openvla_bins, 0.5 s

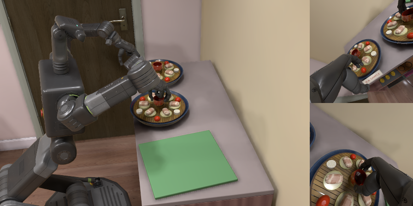R 19 -22 1718, 5 82 58, 99 1 -10, 48, tips 16 15 124, 24 78 125, 6 77 125, -10 43 56, -22 42 51. L -141 -220 1950, 5 82 58, -100 7 -2, 62, tips 15 -8 124, 24 -85 126, 6 -86 126, -10 -40 66, -22 -39 60. Base. Camera 1063, -5 -81 -58

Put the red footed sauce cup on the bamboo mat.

128 128 128 128 128 128 151 127 119 129 128 135 128 128 136 129 128 128 129 128 128 128 128 128 128 128 128 128 166 128 128 128 128 128 128 128 128 128 128 128 128 128 128 128 128 128 128
